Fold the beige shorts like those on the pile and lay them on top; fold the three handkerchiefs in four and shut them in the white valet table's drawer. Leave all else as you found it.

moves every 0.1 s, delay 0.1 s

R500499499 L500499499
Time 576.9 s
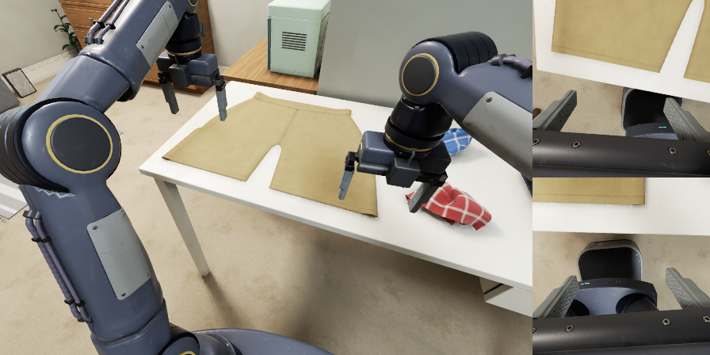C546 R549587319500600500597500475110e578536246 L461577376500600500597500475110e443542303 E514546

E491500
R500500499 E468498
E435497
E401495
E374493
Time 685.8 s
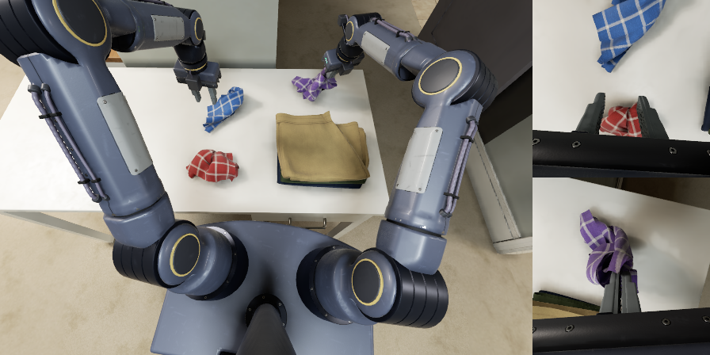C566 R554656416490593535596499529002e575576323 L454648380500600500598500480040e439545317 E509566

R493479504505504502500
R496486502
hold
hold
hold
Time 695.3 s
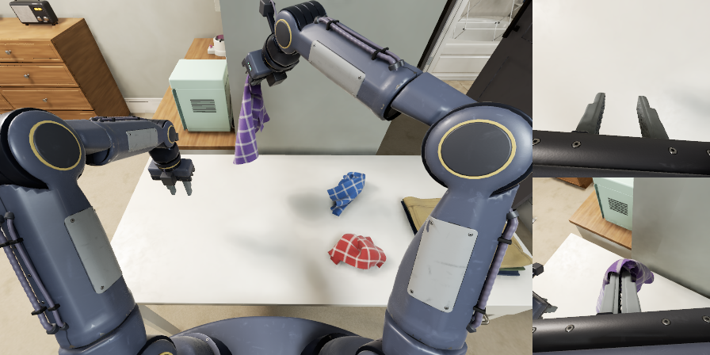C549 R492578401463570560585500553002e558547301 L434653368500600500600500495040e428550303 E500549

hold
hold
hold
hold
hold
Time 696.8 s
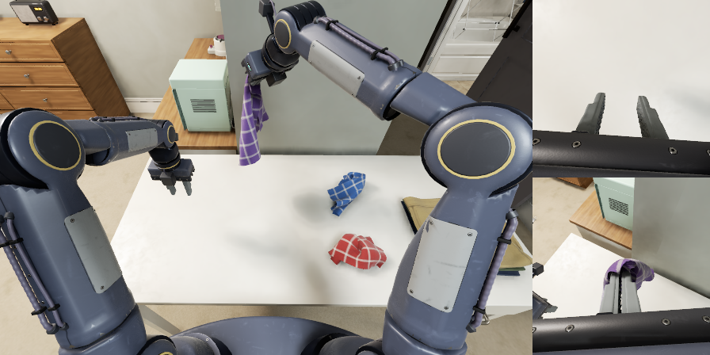C549 R492578401463571560585499553002e559547301 L434653368500600500600500495040e428550303 E500549

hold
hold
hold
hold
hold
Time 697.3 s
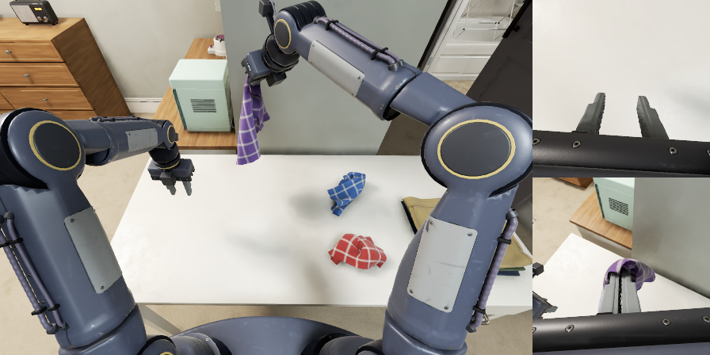C549 R492578401463571560585499553002e559547301 L434653368500600500600500495040e428550303 E500549

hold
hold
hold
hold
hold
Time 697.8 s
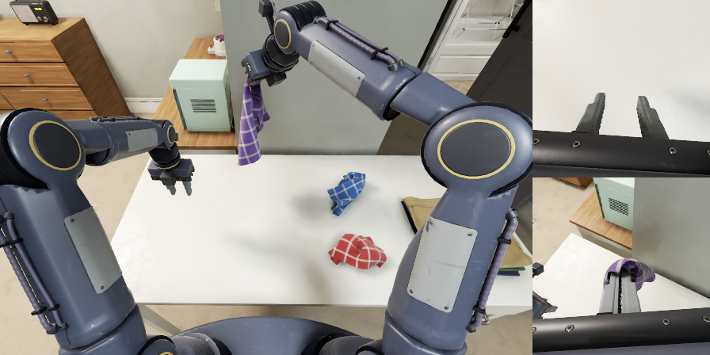C549 R492578401463571560585499553002e559547301 L434653368500600500600500495040e428550303 E500549

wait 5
L501499499501501499503
L504497502505504497500
L507494505510507495504
L509493506513508493500
L509492506513508493500
L508492506513509493500
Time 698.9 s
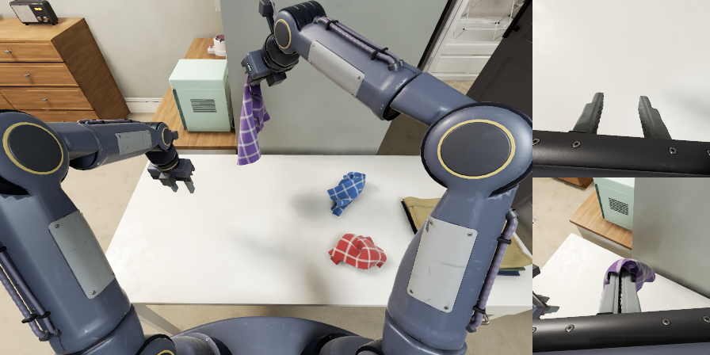C549 R492578400463571560585499553002e559547301 L436651370508599512599494486044e425548299 E500549

L510492506513509493503
L510492505513509493500
L510492505513509493500
L509492505513509492500
L509492505513509492503
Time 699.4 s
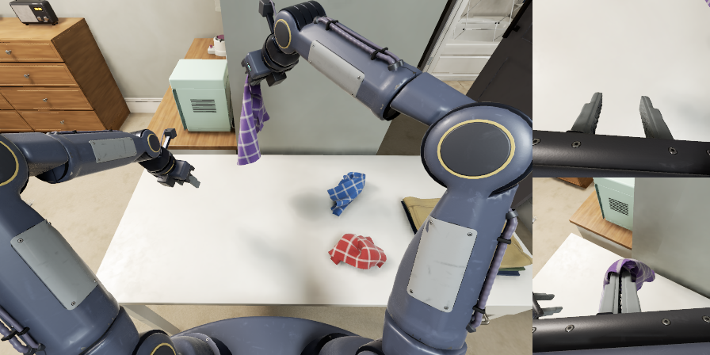C549 R492578401463571560585499553002e559547301 L440648373522593530594488470047e417547292 E500549

L509492505513509493500
L510491505513509493500
L510491505513509493500
L510491504513509493504
L510491504513509493500
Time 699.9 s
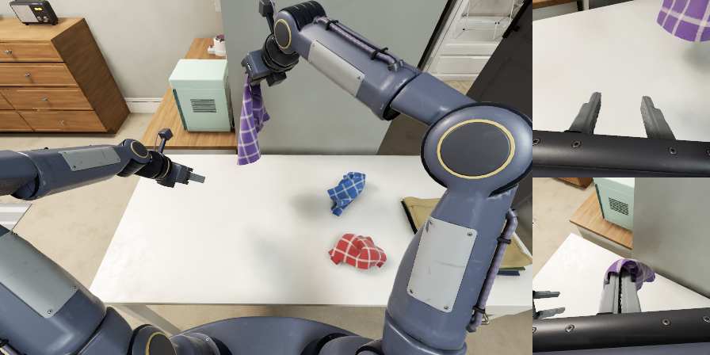C549 R492578401463571560585499553002e559547301 L445644376540580545586485451050e406551288 E500549

L510491504513509493500
L509491504513509493500
L509491504513509492503
L510490503513509492500
L510490503513509493500
